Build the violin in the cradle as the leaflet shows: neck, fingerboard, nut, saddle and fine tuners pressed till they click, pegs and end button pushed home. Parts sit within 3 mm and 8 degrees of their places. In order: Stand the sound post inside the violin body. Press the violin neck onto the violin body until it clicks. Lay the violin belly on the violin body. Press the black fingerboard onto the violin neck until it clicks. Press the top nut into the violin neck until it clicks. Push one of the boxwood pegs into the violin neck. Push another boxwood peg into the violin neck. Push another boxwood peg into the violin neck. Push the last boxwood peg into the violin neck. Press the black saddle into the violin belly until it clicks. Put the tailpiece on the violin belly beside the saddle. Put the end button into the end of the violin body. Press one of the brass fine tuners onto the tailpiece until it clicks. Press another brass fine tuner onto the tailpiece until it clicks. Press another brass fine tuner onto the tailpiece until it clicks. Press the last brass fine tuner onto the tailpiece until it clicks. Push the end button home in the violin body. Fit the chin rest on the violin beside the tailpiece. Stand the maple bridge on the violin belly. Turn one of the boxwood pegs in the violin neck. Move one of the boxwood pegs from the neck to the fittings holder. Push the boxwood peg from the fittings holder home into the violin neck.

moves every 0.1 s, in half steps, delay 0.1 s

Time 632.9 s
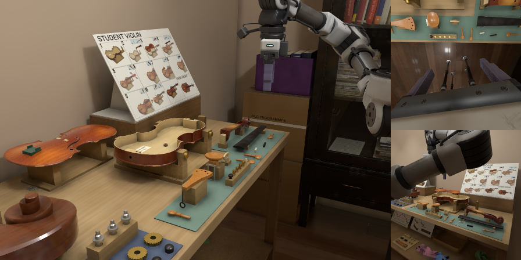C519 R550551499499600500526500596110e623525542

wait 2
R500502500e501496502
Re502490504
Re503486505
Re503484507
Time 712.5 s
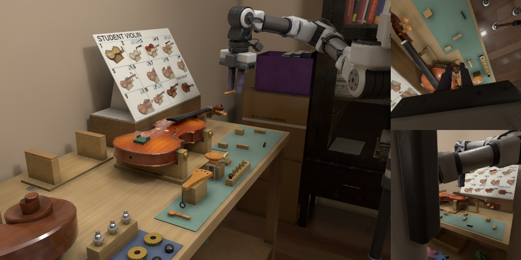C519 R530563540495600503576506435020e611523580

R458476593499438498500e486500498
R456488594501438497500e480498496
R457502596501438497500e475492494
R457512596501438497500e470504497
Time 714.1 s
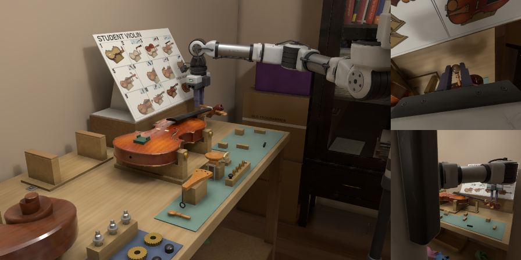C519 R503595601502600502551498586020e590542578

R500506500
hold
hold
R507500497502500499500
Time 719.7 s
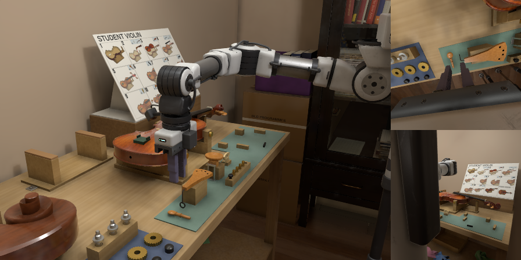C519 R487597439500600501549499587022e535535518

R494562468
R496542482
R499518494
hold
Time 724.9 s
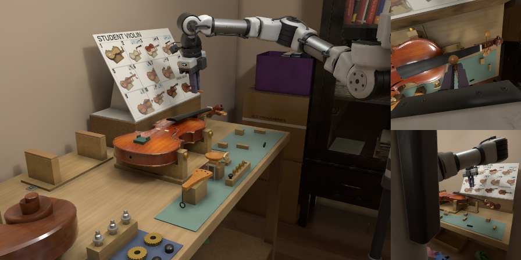C519 R500570561510598517548480585009e581520570

R512550596
R512558592504500500500
R513566584506500499500
R511570570505500497500
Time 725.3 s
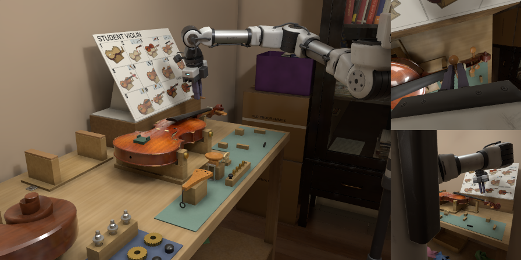C519 R502581582511597520548477585009e586525574

R510570555
R509556538502500499500
R506536522
R502516508
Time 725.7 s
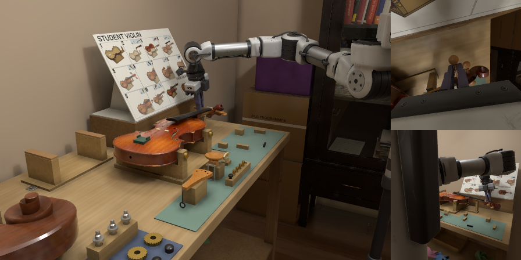C519 R504595593513597522547474584009e587532576

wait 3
R500500500
hold
R505500496
R512500492502500499500
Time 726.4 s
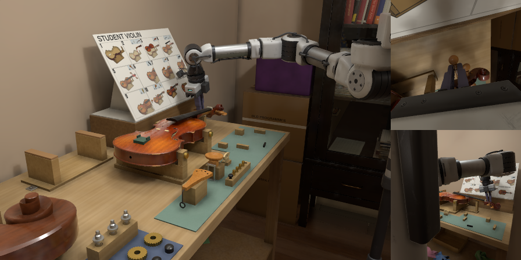C519 R505596593512597522547474584009e588533576

R513498494
R509500496500500500500
hold
hold
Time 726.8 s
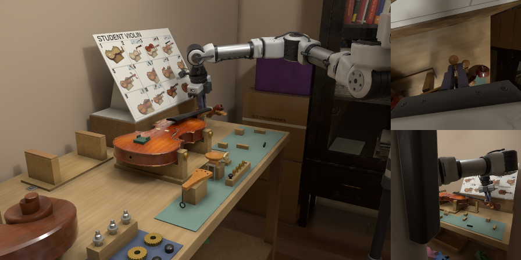C519 R507596592512597523547474584009e590533577

hold
R508500494
R515500490
R517500490
R514500491500500500510
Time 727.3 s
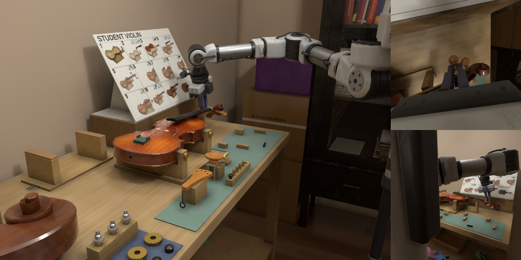C519 R509596591512596523547474584009e592533577

R509500496500500500506
hold
hold
R500500496
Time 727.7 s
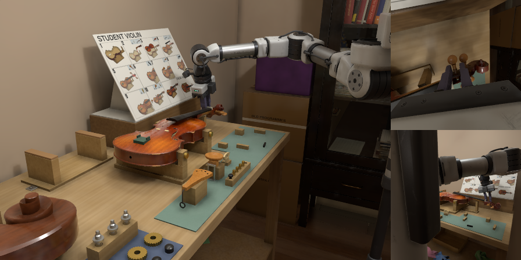C519 R511596590512596523548474584019e594532578

R496492497
R488484499500500500507
R469486504
R451500512
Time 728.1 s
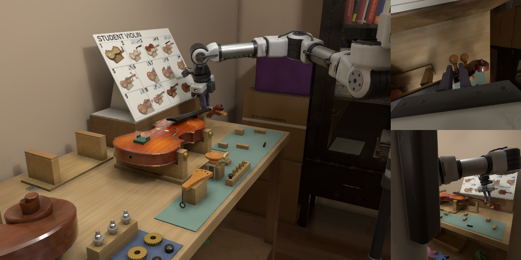C519 R509594590512597523547474584015e592531577

R448514511
R458520509
R479518503
R500514500
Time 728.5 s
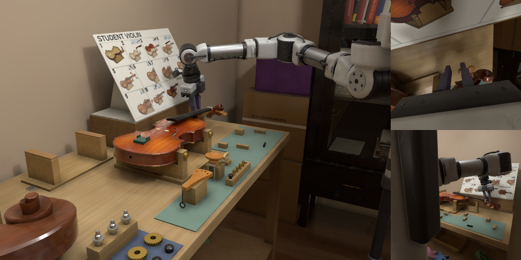C519 R499596592512597523548474584022e582534574

R510506498500500500500
R511500495
R510498493
R511500495
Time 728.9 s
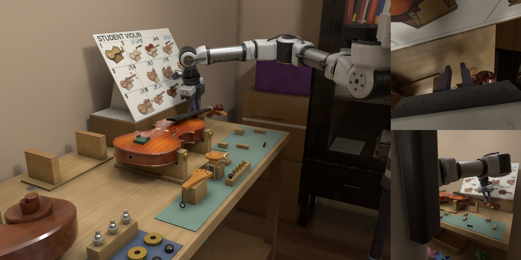C519 R500598591512597523547474584022e583534574

R507500497
hold
hold
R497500504
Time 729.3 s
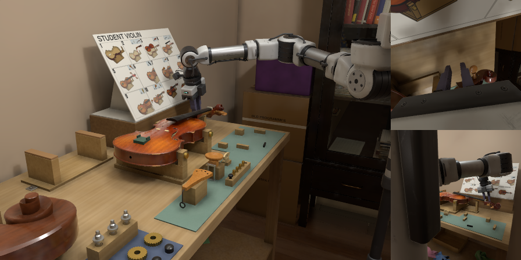C519 R501597591512597523547474584022e584534575

R492498506
R491482504
R496468502
R500474500
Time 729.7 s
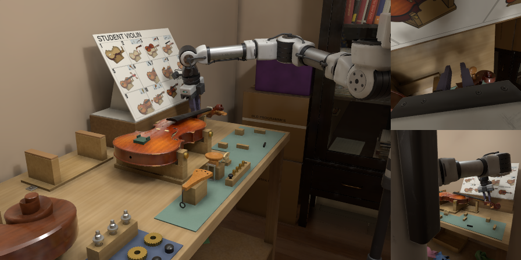C519 R500596591512597523547474584022e583534574

hold
hold
R498500501500500500491
hold
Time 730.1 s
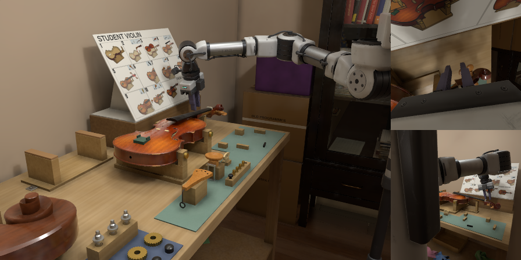C519 R500593591513597523547474584022e583532574

R500500500
hold
R502500499498500501500
R511500499492500506500
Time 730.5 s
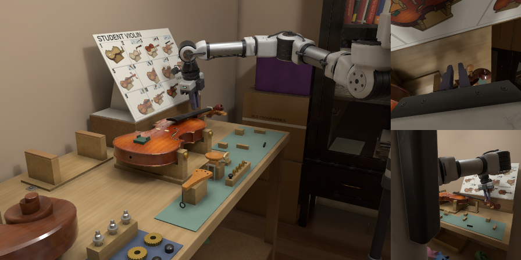C519 R500593591513597523547474584013e583532574

R520500500485500510500
R529500502476500514500
R531502501470500516500
R525504501477500513500
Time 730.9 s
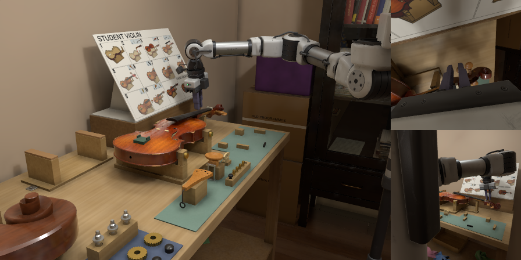C519 R504593591506599512548486586013e590534577

R515506499488500508500
R504510498495500503500
R500512500
hold
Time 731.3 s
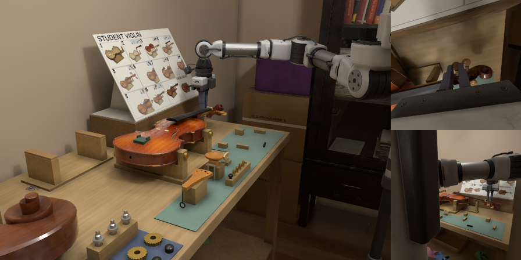C519 R507594592499600501549500587013e597537580

hold
hold
R503486501
R505466497500500500537
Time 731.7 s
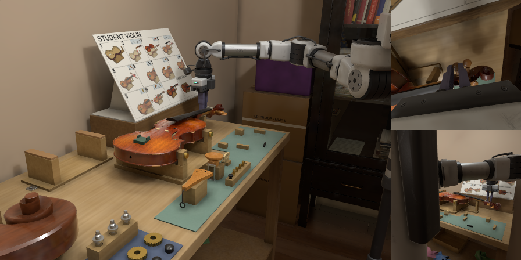C519 R507595591500600500549500587013e597538580

R522446485500498500500
R542438471500494500500
R560458454500494500500
R573486443500494500500e576498511
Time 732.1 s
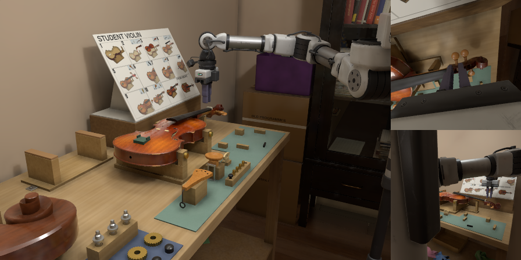C519 R512585588499600500547500588013e602532580

R580512440499494498500e579508509
R580526440499494498500e578508505
R580534440499494498500e574512503
R577538439497494499500e569520501
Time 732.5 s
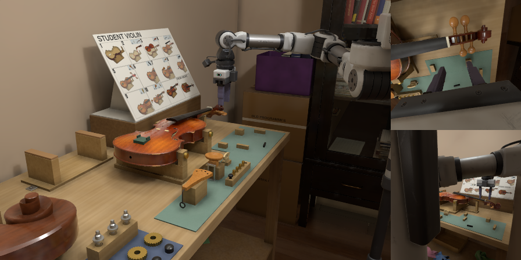C519 R528585576499600501543499590050e619532582

R575544443497494499500
R573548443500494500500
R571550444500494500500
R570552447497492499500
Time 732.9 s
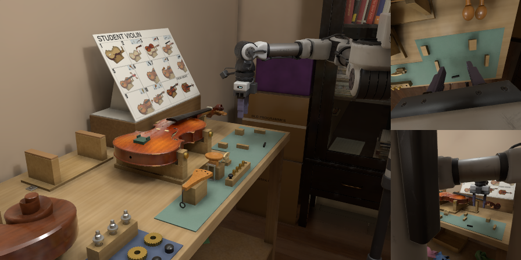C519 R545594564499600501539499592050e634536582

R563552450497494499500
R555548458499496498500
R539536470500496500500
R523522483
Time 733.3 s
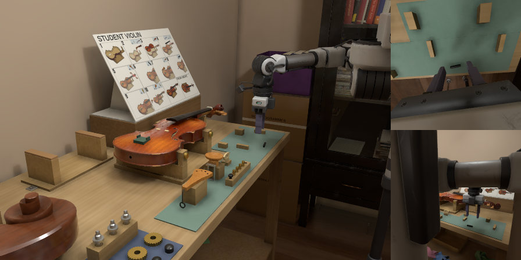C519 R558605554500600501535499594050e645541580

R509510491
R503504496
hold
hold
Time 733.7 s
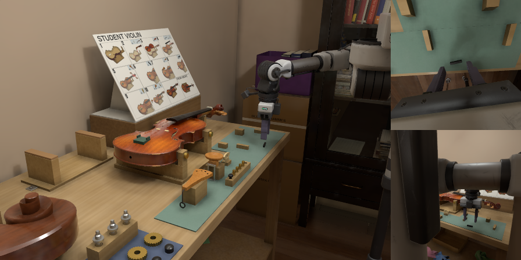C519 R561608551499600501534500594050e647543579

R500518500
R500536500
R500540500
R500532500
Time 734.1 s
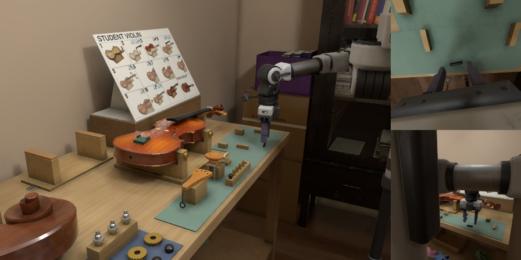C519 R562612551499600501534500594050e647544580

R500518500
hold
hold
R500498500500500500460
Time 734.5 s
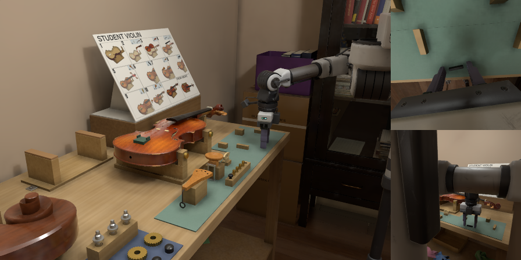C519 R562617551499600501534500594050e647547580

R500500500499500498460
R500500500500500500460
hold
R500500500500500500464
hold
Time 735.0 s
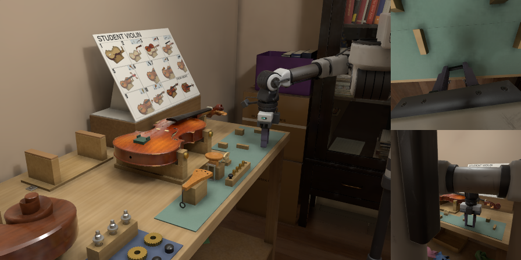C519 R562617551499600501534500594033e647546580

hold
hold
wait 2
R498482501500502500500
R491462500500508500500
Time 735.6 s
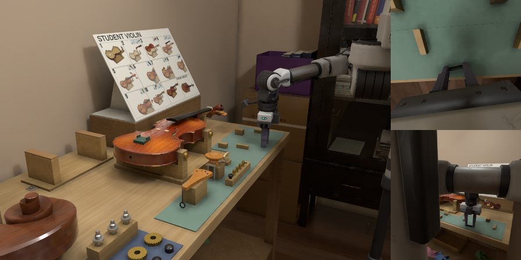C519 R562616551500600500534500594033e647546580

R473446499500528500500e472484507
R453440500500546500500
R440438500499558498500
R434436500499562498500
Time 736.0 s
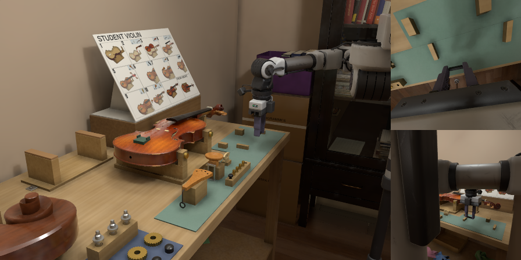C519 R554604551500600501556500583033e641543581

R431438499500562500500
R431440499501560502500
R436442499501558502500
R443448501500552500500
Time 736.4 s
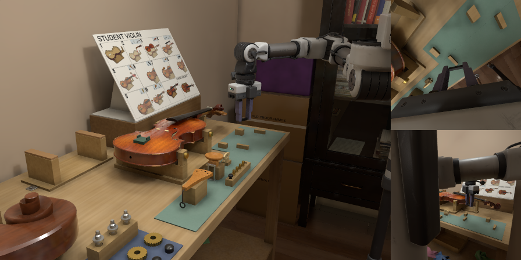C519 R539591551500600500587500549033e626534582

R461460501500538500500
R476474500500524500500
R489488501500512500500
hold
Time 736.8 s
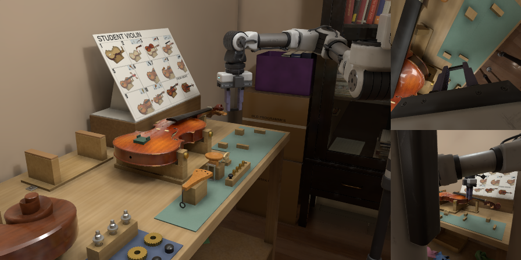C519 R532583550500600500597500525033e617528581

R500500500
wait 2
B500503500
B500507500
B501512500
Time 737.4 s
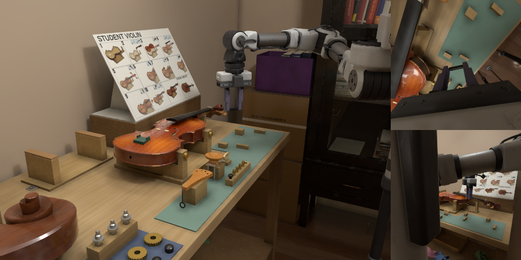C519 R532583550500600500597500525033e616528581

B501517500
B501522501
B501526501
B502530501
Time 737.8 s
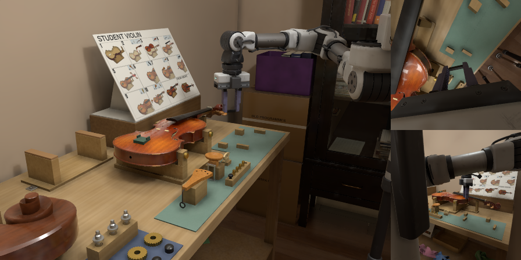C519 R529583544500600500597500525033e614528575

B502533500
B502536500
B502539501
B502541501
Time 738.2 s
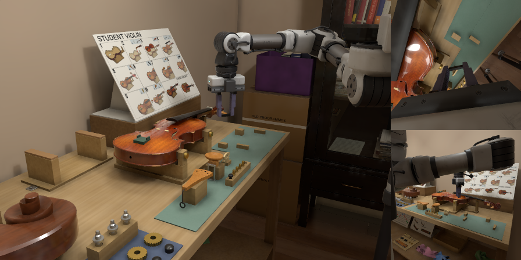C519 R523583531500600500597500525033e607528562

B502542501
B502543501
B502543501
B502543500
